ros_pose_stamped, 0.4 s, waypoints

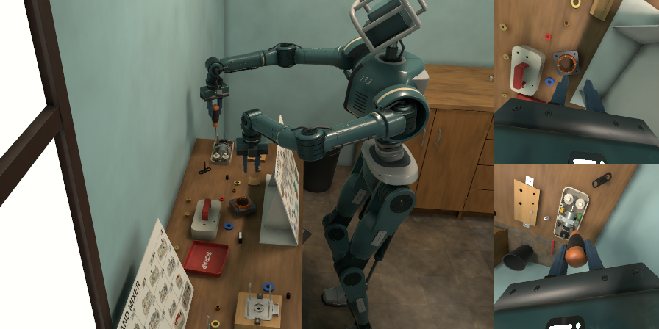R 616 -330 207, 0 -2 -100, 91 41 -1, 31. L 496 56 183, 0 -1 -100, -100 -1 0, 30. Base. Camera 654 1620 1275, -8 -82 -56, -100 8 2
right_pose: {position: {x: 0.6158, y: -0.3297, z: 0.2070}, orientation: {x: 0.542, y: 0.840, z: -0.012, w: 0.005}}
right_gripper: {position: 0.0306}
left_pose: {position: {x: 0.4962, y: 0.0563, z: 0.1827}, orientation: {x: 0.711, y: -0.703, z: 0.005, w: 0.004}}
left_gripper: {position: 0.0300}
base: {forward: 0.0000, left: 0.0000, turn_left: 0.000}

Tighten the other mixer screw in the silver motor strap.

right_pose: {position: {x: 0.6132, y: -0.3291, z: 0.2019}, orientation: {x: 0.869, y: 0.495, z: -0.007, w: 0.006}}
right_gripper: {position: 0.0000}
left_pose: {position: {x: 0.4970, y: 0.0557, z: 0.1825}, orientation: {x: 0.711, y: -0.703, z: 0.004, w: 0.004}}
